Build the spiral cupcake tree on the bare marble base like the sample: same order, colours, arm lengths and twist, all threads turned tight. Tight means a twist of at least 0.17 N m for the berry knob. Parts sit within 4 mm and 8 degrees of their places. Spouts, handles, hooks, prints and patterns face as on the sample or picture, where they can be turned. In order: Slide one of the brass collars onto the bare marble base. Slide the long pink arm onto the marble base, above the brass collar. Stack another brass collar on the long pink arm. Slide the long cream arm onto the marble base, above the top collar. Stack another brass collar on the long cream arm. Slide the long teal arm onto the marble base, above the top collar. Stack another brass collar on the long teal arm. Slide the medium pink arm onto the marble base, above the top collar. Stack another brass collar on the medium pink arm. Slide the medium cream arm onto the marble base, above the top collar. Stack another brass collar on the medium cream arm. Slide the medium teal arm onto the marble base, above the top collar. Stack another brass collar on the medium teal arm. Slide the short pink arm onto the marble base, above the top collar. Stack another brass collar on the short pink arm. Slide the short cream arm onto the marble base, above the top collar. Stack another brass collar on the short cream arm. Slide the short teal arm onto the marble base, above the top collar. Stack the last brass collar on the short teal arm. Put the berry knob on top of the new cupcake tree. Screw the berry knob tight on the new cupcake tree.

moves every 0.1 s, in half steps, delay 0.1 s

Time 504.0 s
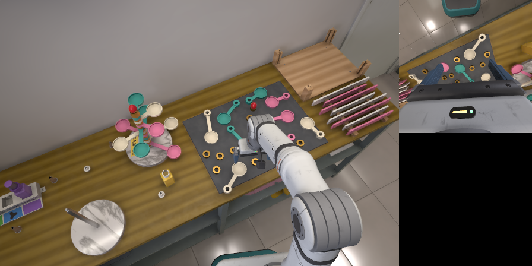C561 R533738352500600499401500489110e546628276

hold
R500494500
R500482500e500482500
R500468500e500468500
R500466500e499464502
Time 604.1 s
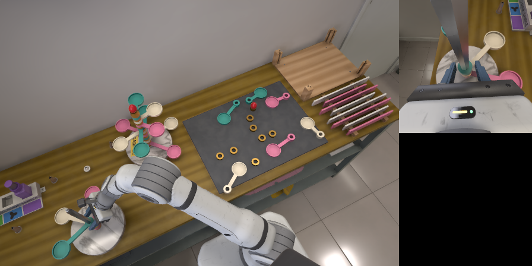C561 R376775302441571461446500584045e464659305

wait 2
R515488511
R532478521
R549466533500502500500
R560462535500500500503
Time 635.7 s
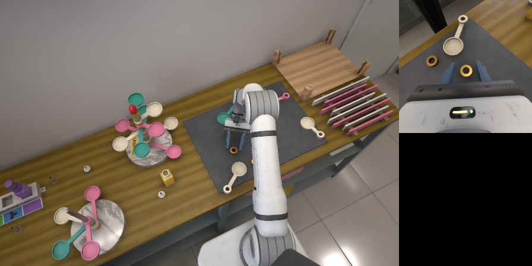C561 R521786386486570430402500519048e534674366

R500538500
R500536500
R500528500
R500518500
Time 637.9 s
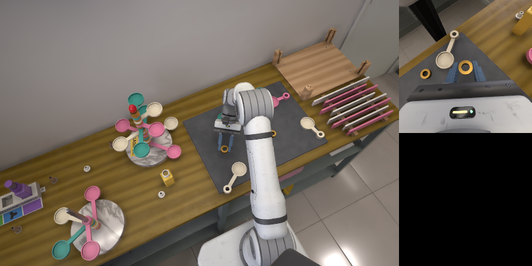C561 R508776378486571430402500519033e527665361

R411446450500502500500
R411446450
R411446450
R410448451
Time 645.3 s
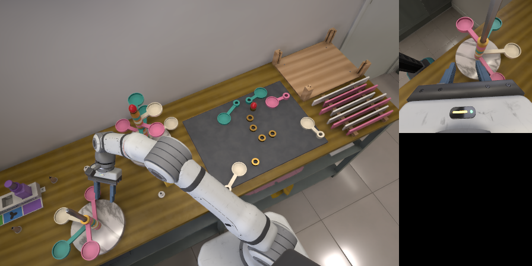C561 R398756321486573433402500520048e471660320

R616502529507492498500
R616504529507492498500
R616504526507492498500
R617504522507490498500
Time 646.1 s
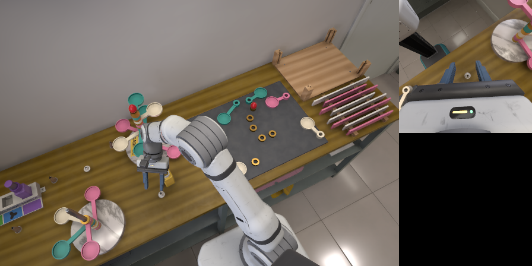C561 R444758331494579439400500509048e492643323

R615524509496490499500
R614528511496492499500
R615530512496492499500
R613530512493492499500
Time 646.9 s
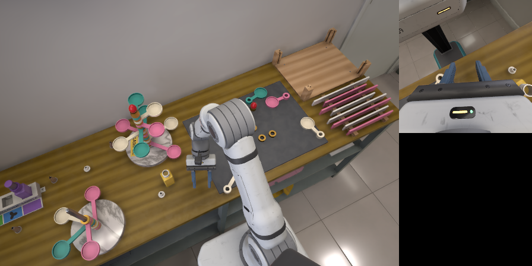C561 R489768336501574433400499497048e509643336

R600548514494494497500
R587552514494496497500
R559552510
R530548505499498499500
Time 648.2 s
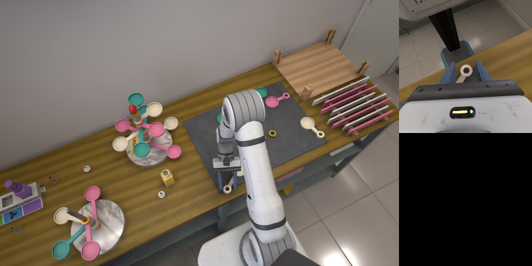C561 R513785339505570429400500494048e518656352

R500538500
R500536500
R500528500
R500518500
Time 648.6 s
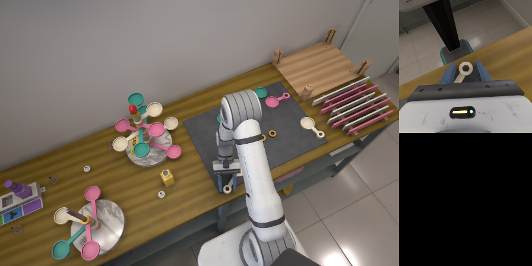C561 R513793339505570429400500494048e517661356

hold
hold
hold
R500500500500500500481
hold
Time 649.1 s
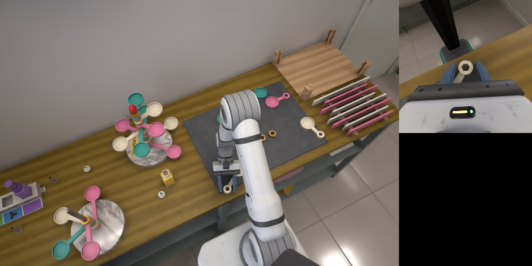C561 R513794339505570429400500494048e517663357

hold
hold
hold
hold
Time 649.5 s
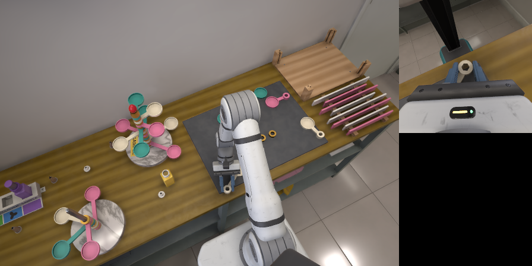C561 R513794339505570429400500494033e517663357

hold
R501500499500500500495
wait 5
R500478500
R496454499
R476430494500506500500
R453422487500514500500
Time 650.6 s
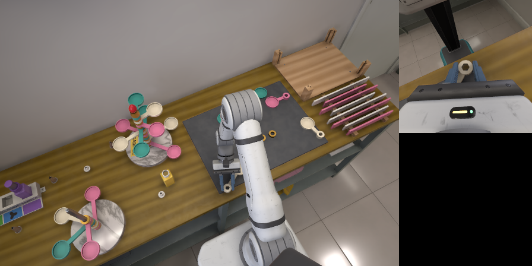C561 R513790339505570429400500494033e518660355

R425420481500520500500
R411424477501524501500
R402426474500528500500
R399430474500530500500
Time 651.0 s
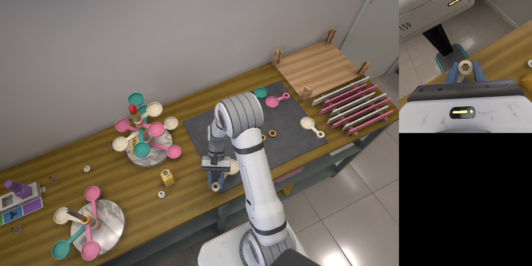C561 R497773335495571430400500508033e515648343

R397432474500530500500
R397432474501530501500
R397432474500530503500
R397432474500532503500
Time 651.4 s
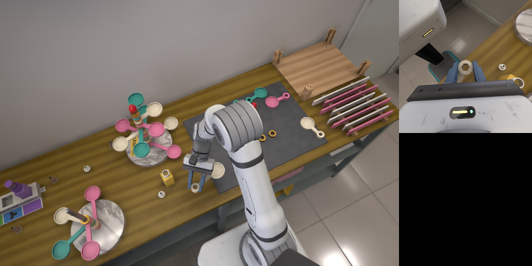C561 R477760330481572433404501527033e511638330

R397432474500532500500
R399430474501532499500
R398434473500532500500
R395438473501534501500
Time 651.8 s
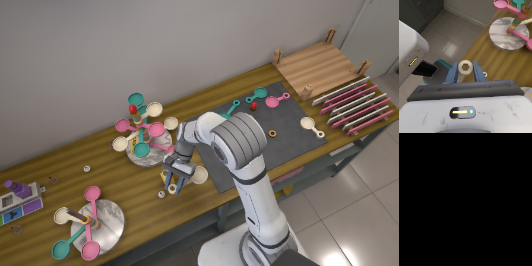C561 R459748326470572438411501545033e510631317

R391444472499532501500
R391446472499530501500
R388448472499530501500
R388450472500530503500
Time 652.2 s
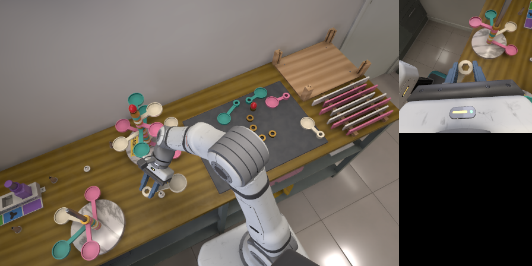C561 R436735319456572447423501564033e510627306

R388452472500530503500
R388452472499530501500
R388452472499528501500
R387454471499528501500
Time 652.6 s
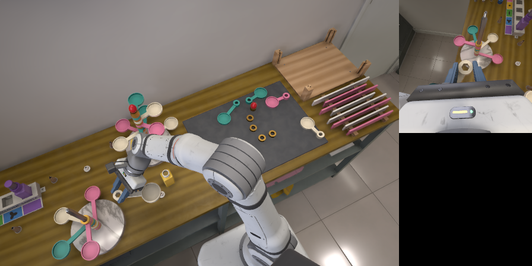C561 R417727314447572455436501577033e507626299

R387458471500528503500
R387460471500528503500
R388466472500528503500
R394476475499526501500
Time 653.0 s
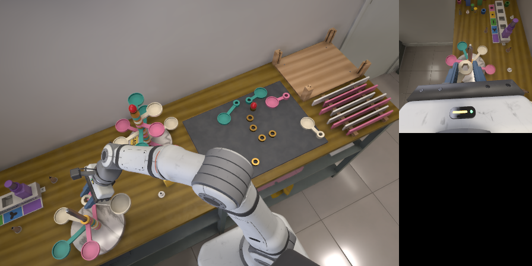C561 R392717307438571467453501588033e502627295

R418496480499518501500
R447514487
R473522494501504501500
R489518498
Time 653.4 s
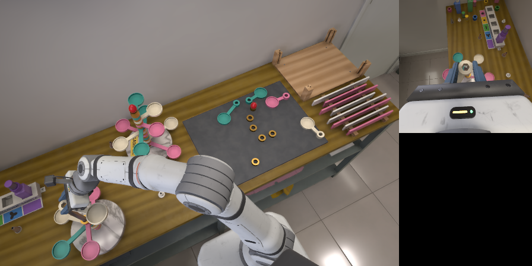C561 R378717303435571473462501593033e494631293

R497510500
R500504500
hold
hold
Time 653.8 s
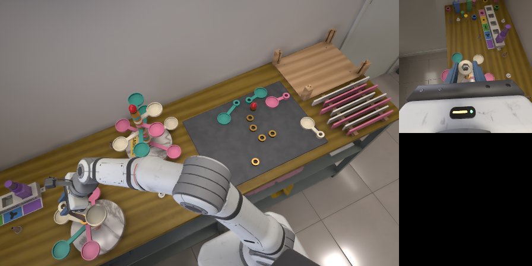C561 R377719303435571474463500593033e492632293

R500500500
R497504500500502500500
R496514499500504500500
R494522497500506500500
R497526497
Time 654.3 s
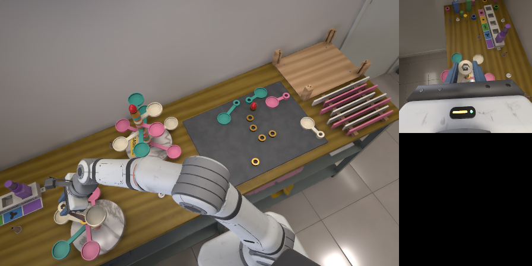C561 R376720303434571474464500593033e491632293

R499526499
R500526500
R500528500
R500530500
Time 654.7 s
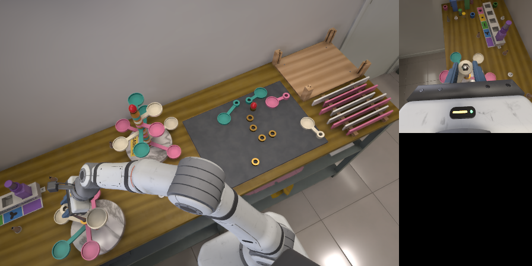C561 R376725303434571476466500594033e489633293

R500540500
R501560501
R501576501
R501586501
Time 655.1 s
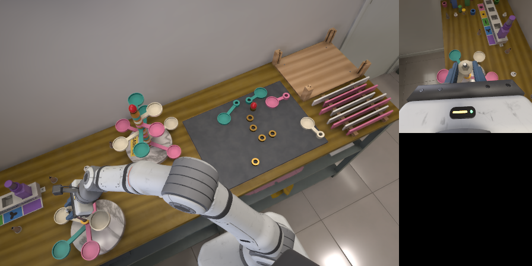C561 R376734303434571475466500594033e485636294

R501588501
R501588501
R501576501
R501558501
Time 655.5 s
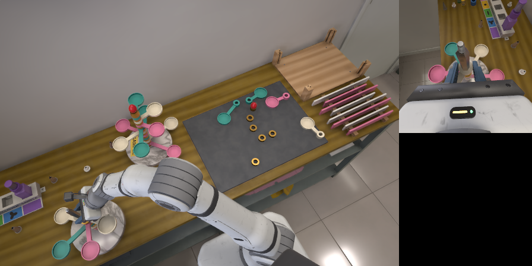C561 R376751303434571475466500594033e477643297

R501538501
R501522501
R501512501
hold
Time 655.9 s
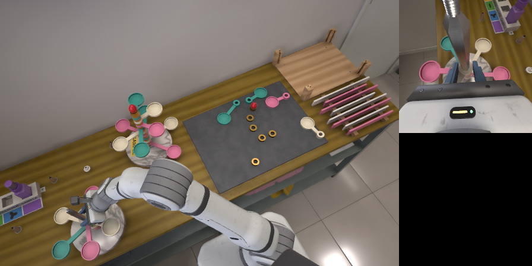C561 R376760303434571476466500594033e472648299

hold
R500500500500500500500
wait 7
R500500500500500500512
hold
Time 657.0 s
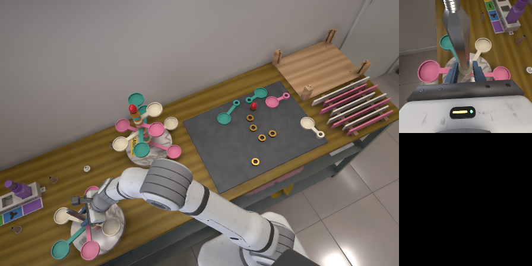C561 R376760303433570476466500594033e472648299

hold
hold
hold
hold
R503498500
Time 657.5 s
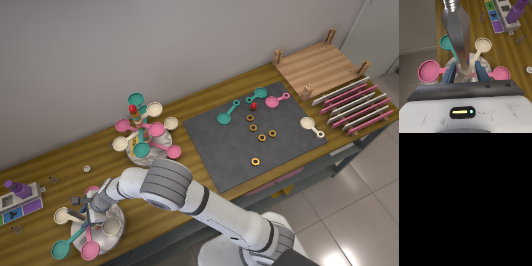C561 R376760303433570476466500594045e472648299

R516490506
R535480512
R552468520
R565464523499500499503
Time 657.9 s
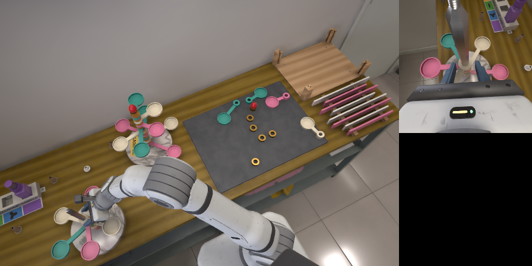C561 R380758304433570476466500594045e474646299

R580468531500496497500
R594476536501494499500
R604486540500490500500
R607494542500488500500
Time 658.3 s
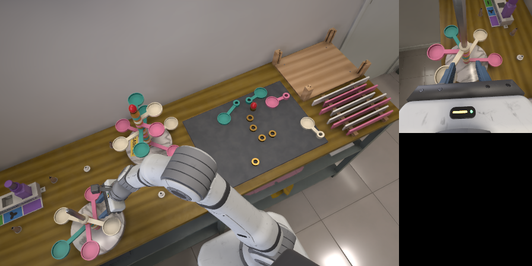C561 R396752311434571474463500593048e485638301

R607504545499486499500
R607508545500486500500
R609512544500484500500
R609512544500484500500
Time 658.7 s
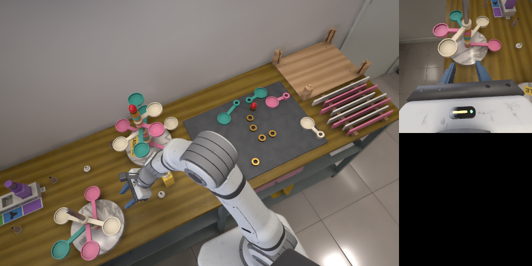C561 R418752319436570468455500589048e495634307

R609514544500484497500
R607514545500484497500
R609512544501484499500
R610512545500482500500
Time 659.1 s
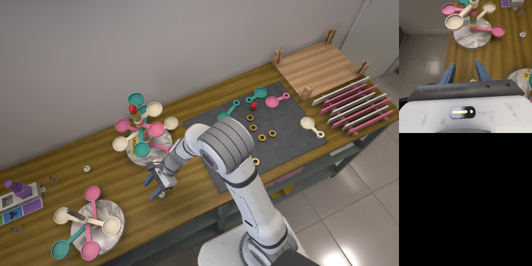C561 R439755328441570461446500584048e504633315

R610512545500482500500
R609512546499482499500
R607514545500484497500
R607514545501484499500
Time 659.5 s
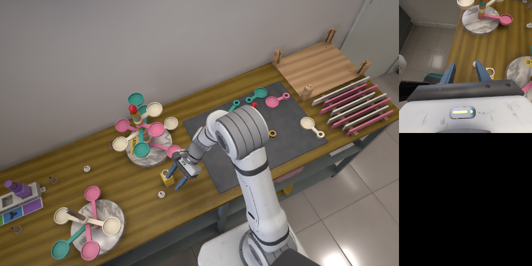C561 R461757337445570454436500577048e513634323

R610516545501484499500
R610518545500484500500
R609522546499484499500
R607524545501486499500
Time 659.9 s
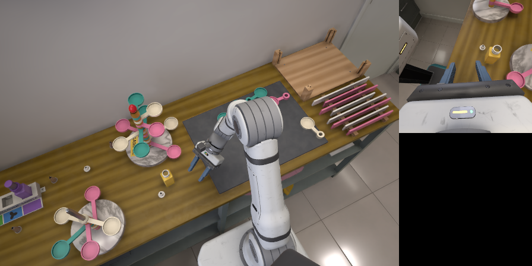C561 R482760345450570449429500570048e523636331

R607526545501486499500
R607526545501486499500
R607530545500486497500
R606530547499486499500
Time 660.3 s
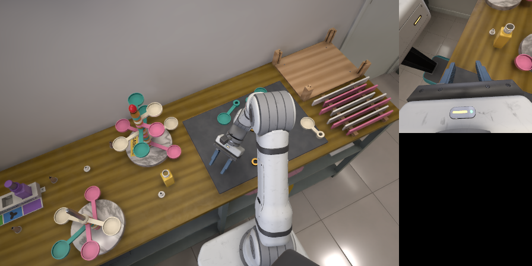C561 R503764354455570445423500563048e533641340

R607532545500488500500
R606534547501488499500
R606538544501488499500
R603542544501488499500
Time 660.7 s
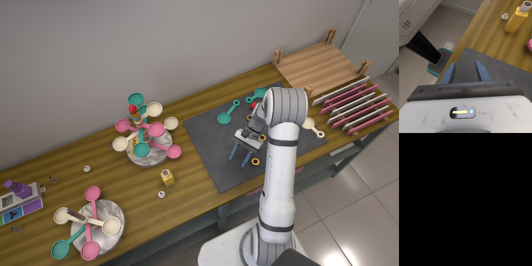C561 R524770363459570441418500557048e543649348

R597546541500488500500
R586550536501490499500
R558550525
R529546515
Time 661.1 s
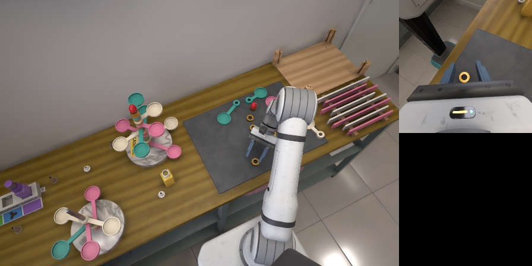C561 R542779370463570439414500551048e554659356

R509534505
R501522501
R500510500
hold
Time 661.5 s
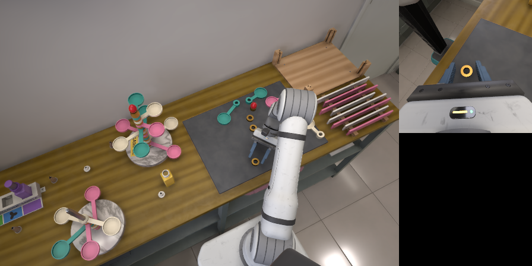C561 R544786371464570439414500551048e556665360

hold
R499514501
R499530501
R499540501
R500536500
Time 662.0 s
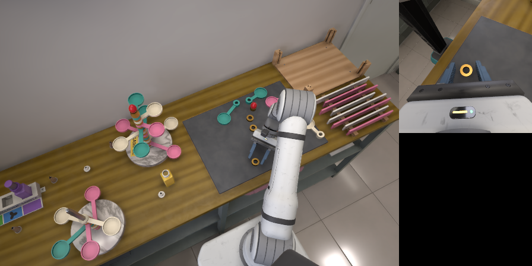C561 R544787372464571439414500551048e556667361

R501526499
R501518499
R500510500500498500500
hold
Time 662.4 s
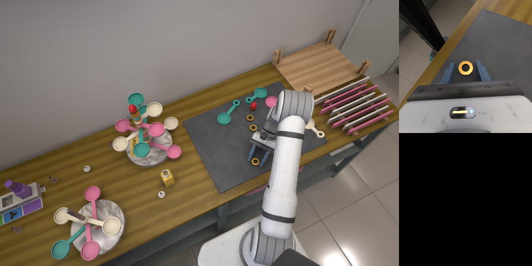C561 R544794372464571439414500551048e557671363

hold
R500500500500500500479
hold
hold
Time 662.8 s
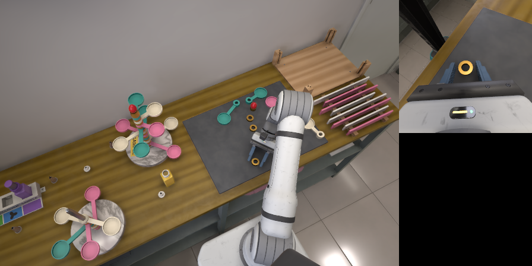C561 R544795372465570438413500550048e557672364

hold
hold
hold
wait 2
R500478500
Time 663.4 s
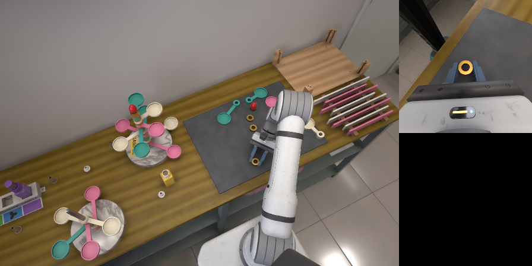C561 R544795372465570438413500550033e557672364

R496454499
R478432491
R457424483
R432424474
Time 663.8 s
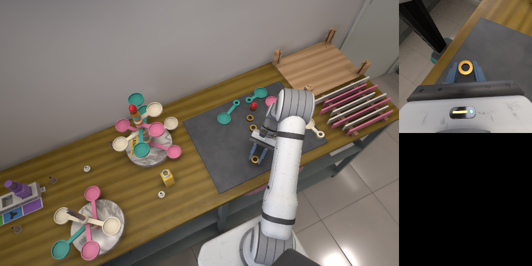C561 R542785371465571439413500550033e555666361

R418428469
R407432465
R406434464
R404436463
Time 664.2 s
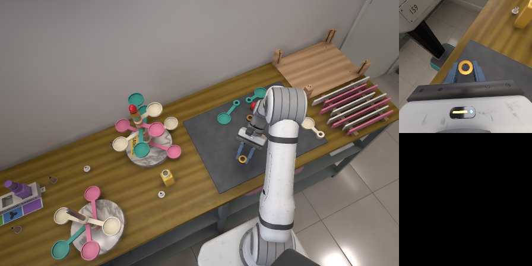C561 R525771365465571439413500550033e545653352

R404438463499498501500
R403438464
R402438466
R403438464
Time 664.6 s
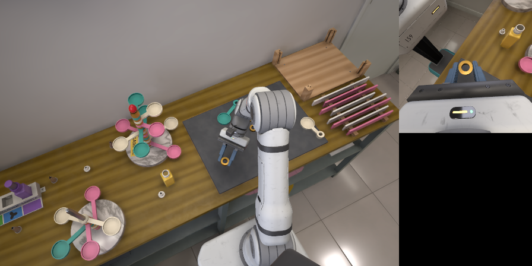C561 R506759357466571438413501549033e534643342

R405438466
R403438467
R403438467
R402438466500498500500
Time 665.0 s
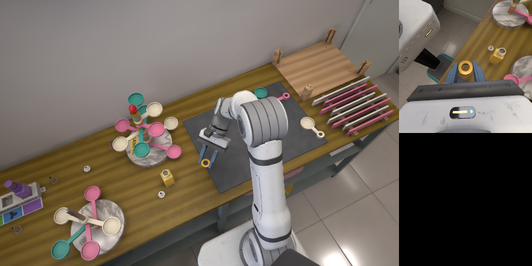C561 R487747350466571438413501549033e525635331

R402440466
R402442466499498501500
R400444464
R399446466500498503500
